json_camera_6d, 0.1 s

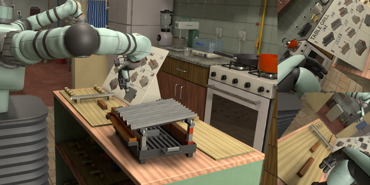R -53 -17 1243, 0 95 31, -39 -28 88, 31, tips 12 18 104, 18 61 105, 4 61 105. L -264 -276 1789, -4 96 26, -100 -4 -3, 40, tips 13 -13 104, 18 -65 105, 3 -66 105. Base. Camera 1340, 4 -96 -27
{"right": {"position": [-0.053, -0.017, 1.243], "rotation": [-0.921, 0.116, -0.372, -0.389, -0.284, 0.876], "gripper": 0.031, "thumb": [0.012, 0.018, 0.104], "index": [0.018, 0.061, 0.105], "middle": [0.004, 0.061, 0.105]}, "left": {"position": [-0.264, -0.276, 1.789], "rotation": [0.017, 0.261, -0.965, -0.999, -0.037, -0.027], "gripper": 0.040, "thumb": [0.013, -0.013, 0.104], "index": [0.018, -0.065, 0.105], "middle": [0.003, -0.066, 0.105]}, "base": [0.000, 0.000, 0.000]}

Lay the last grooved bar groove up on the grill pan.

{"right": {"position": [-0.082, -0.021, 1.291], "rotation": [-0.918, 0.111, -0.381, -0.397, -0.290, 0.871], "gripper": 0.031, "thumb": [0.013, 0.018, 0.104], "index": [0.018, 0.060, 0.105], "middle": [0.004, 0.060, 0.105]}, "left": {"position": [-0.265, -0.276, 1.788], "rotation": [0.017, 0.260, -0.965, -0.999, -0.036, -0.027], "gripper": 0.040, "thumb": [0.013, -0.013, 0.104], "index": [0.018, -0.065, 0.105], "middle": [0.003, -0.066, 0.105]}, "base": [0.000, 0.000, 0.000]}
